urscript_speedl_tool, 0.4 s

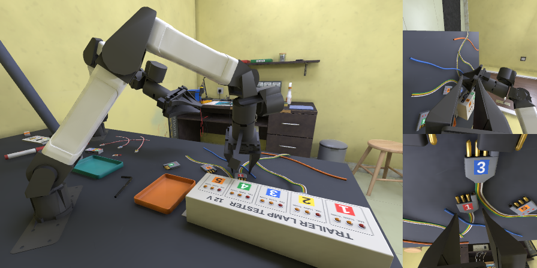R 107 258 485, 7 93 36, -98 0 19, 44. L -14 111 685, 83 44 -33, 29 -86 -43, 25. Camera 279, -1 30 96, 100 2 0

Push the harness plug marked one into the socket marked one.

speedl(in_tool([0.029, -0.005, 0.008, 0.01, -0.01, 0.01]), a=5) # right
rq_move(106) # right
speedl(in_tool([0.000, 0.000, 0.000, 0.00, 0.00, 0.00]), a=5) # left
rq_move(171) # left
